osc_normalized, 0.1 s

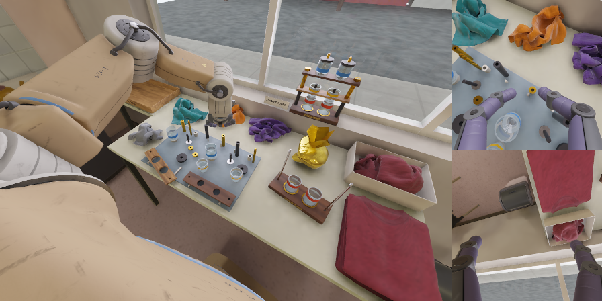R 460 -431 371, 40 -10 -91, 26 97 0, 126, tips 0 -74 146, 0 74 147. L 540 401 154, 44 36 -82, 62 -78 -1, 31, tips 0 25 145, 0 -23 146. Base. Head 36 48. Camera 91 46 627, 54 39 -74, 59 -81 0

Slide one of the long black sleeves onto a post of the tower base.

[0.000, 0.000, 0.000, 0.000, 0.000, 0.000, -1.00, 0.000, 0.000, 0.000, 0.000, 0.000, 0.000, 0.015, 0.119, -0.045, 0.049, -0.056, -0.021, 0.48, 0.000, 0.000, 0.000, 0.000, 0.000, 0.000, 0.000, 0.000, 0.000, 0.000, 0.000]
